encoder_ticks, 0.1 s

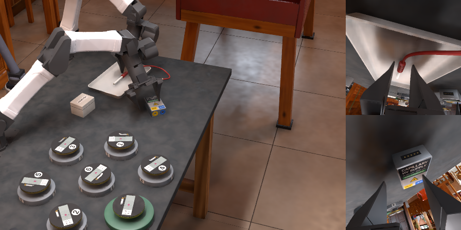R joints 41 52 51 66 122 95, 495 7 34, 47 -30 -83, 78 58 23, 75. L joints 8 17 109 63 62 -99, 352 217 19, -20 -44 -87, 96 -27 -8, 35. Camera 906 -1489 1115, -17 79 -59, 98 22 1
2515,2640,2628,2799,3441,3128,75,2140,2244,3284,2764,2755,925,35

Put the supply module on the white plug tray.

2515,2644,2590,2833,3442,3130,75,2140,2244,3284,2764,2755,925,35
